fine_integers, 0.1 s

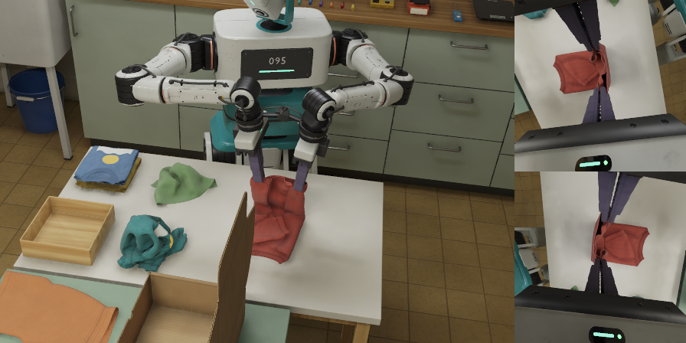R 444 -89 145, -5 16 -99, 90 -42 -11, 4. L 491 9 145, -13 -8 -99, -90 43 8, 3. Base. Camera 1820 -330 1184, -79 14 -59, 14 99 3
44366,-8916,14515,-25153,-15921,-698,374,49076,877,14534,15950,-25295,-23,316,0,0,0

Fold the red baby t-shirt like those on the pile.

46515,-9938,13873,-25498,-16105,-1096,362,51299,-90,13873,16087,-25617,694,0,1,-6,1
